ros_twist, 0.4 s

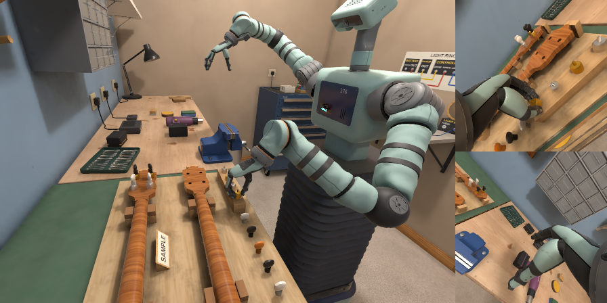R 465 -314 358, 0 0 -100, 100 0 0, 81, tips 13 -10 103, 18 89 104, 3 90 105. L 514 189 62, 0 0 -100, -100 -1 0, 13, tips 13 -26 104, 20 -52 105, 6 -52 105. Base. Camera 697 663 423, -26 -87 -42, -96 27 6

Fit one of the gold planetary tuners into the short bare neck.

right_twist: {linear: {x: 0.000, y: 0.000, z: 0.000}, angular: {x: 0.00, y: 0.00, z: 0.00}}
right_gripper: {position: 0.081}
right_thumb: {thumb_x: 0.000, thumb_y: 0.000, thumb_z: 0.000}
right_index: {index_x: 0.000, index_y: 0.000, index_z: 0.000}
right_middle: {middle_x: 0.000, middle_y: 0.000, middle_z: 0.000}
left_twist: {linear: {x: 0.019, y: -0.020, z: 0.115}, angular: {x: 0.00, y: 0.00, z: 0.00}}
left_gripper: {position: 0.000}
left_thumb: {thumb_x: 0.000, thumb_y: 0.000, thumb_z: 0.000}
left_index: {index_x: 0.000, index_y: 0.000, index_z: 0.000}
left_middle: {middle_x: 0.000, middle_y: 0.000, middle_z: 0.000}
cmd_vel: {linear: {x: 0.000, y: 0.000}, angular: {z: 0.000}}
